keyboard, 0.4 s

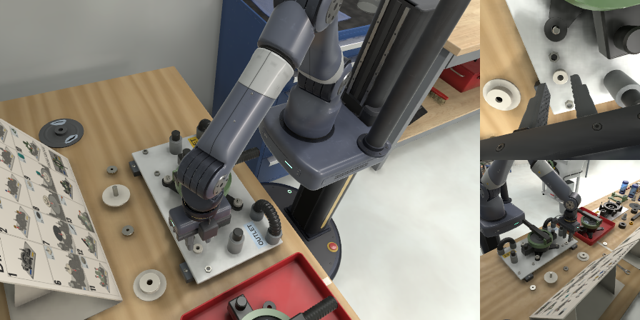R 2 697 395, 0 100 0, 87 -1 50, 30. Base. Camera 740, 10 74 67, 99 -13 0

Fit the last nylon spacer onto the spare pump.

> d1 f6
